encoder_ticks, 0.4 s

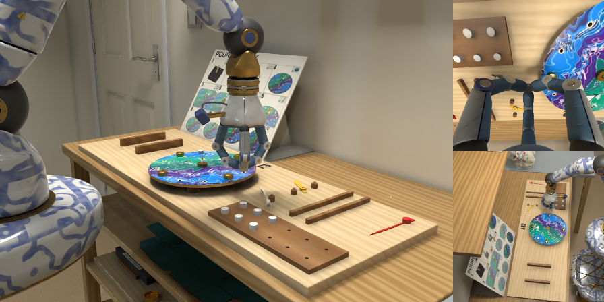R joints 10 24 -8 110 4 47 -78, 466 -124 76, -1 0 -100, 55 84 -1, 8, tips 0 -12 131, 10 6 132, -11 6 131. Torso joints 490. Base. Camera -52 -783 355, 57 78 -28, 81 -59 -1
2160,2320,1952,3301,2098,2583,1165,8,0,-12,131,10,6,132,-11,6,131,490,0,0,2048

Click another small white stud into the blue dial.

2003,2361,1959,3224,2104,2615,1351,0,0,3,120,-9,-5,113,9,-5,114,490,0,0,2048
